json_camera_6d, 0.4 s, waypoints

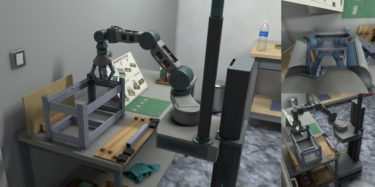R -226 -83 1726, -2 93 36, 34 35 -87, 47, tips 0 -33 157, 33 0 157, 0 33 157, -33 0 157. Base. Camera 791, 1 -93 -38
{"arm": {"position": [-0.226, -0.083, 1.726], "rotation": [0.940, -0.109, 0.324, 0.342, 0.348, -0.873], "gripper": 0.047, "thumb": [0.000, -0.033, 0.157], "index": [0.033, 0.000, 0.157], "middle": [0.000, 0.033, 0.157], "ring": [-0.033, 0.000, 0.157]}, "base": [0.000, 0.000, 0.000]}

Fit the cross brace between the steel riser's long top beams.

{"arm": {"position": [-0.211, -0.125, 1.690], "rotation": [0.963, -0.065, 0.262, 0.268, 0.365, -0.892], "gripper": 0.051, "thumb": [0.000, -0.035, 0.158], "index": [0.034, 0.000, 0.157], "middle": [0.000, 0.035, 0.158], "ring": [-0.034, 0.000, 0.157]}, "base": [0.000, 0.000, 0.000]}
